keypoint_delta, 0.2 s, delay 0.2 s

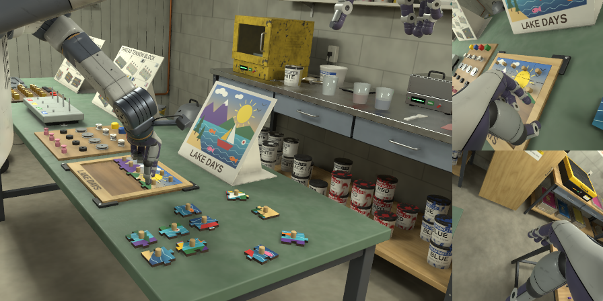R 205 9 628, 0 100 0, 97 0 26, 96, tips 15 -12 123, 21 106 124, 4 106 125, -13 107 122, -28 104 102. L -158 415 1036, -1 100 2, -5 2 -100, 18, tips 15 -24 124, 15 -70 126, 6 -44 72, -10 -42 64, -22 -40 58. Camera 478, 2 31 95, 100 -7 0

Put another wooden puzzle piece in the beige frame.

R501500500 L508500382498500502502501492t500499500i500500500m500500502r500501501l500501501
